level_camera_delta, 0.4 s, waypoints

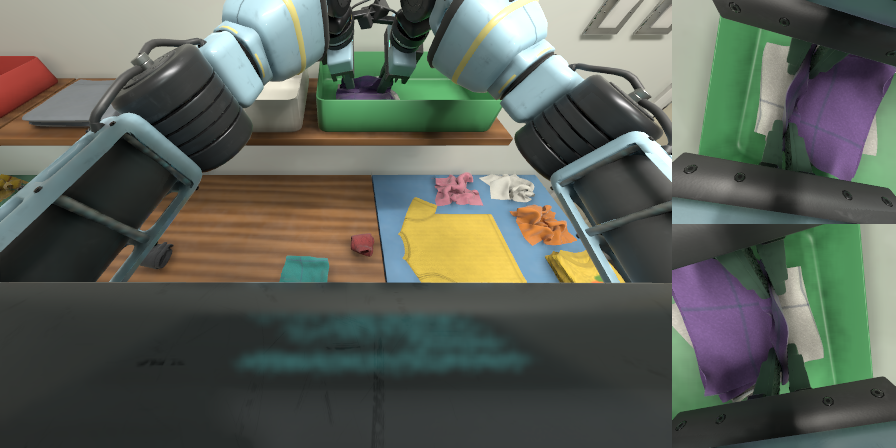R 114 249 604, -16 86 48, 0 -48 88, 11. L 34 242 605, 24 85 47, 1 49 -87, 6. Base. Head 0 54. Camera 1433, 0 81 58, 100 0 0

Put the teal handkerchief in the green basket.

R501494508500500500515 L501499502500500500520 B500500500
